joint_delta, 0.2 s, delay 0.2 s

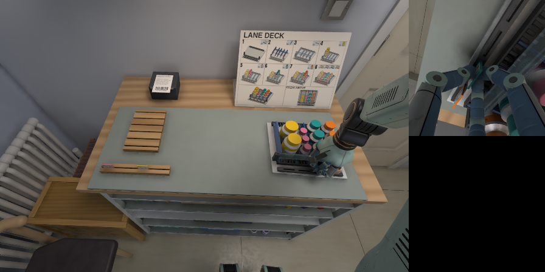R joints 21 21 119 3 34 -20, 369 -153 906, -3 -1 -100, 100 -5 -3, 1, tips 0 -10 147, 6 5 146, -6 5 146. Torso joints 272. Base. Head 3 54. Camera 46 214 1512, 59 3 -81, 5 -100 0

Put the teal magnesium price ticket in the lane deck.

R500501500500498500509t500494500i505502500m495502500
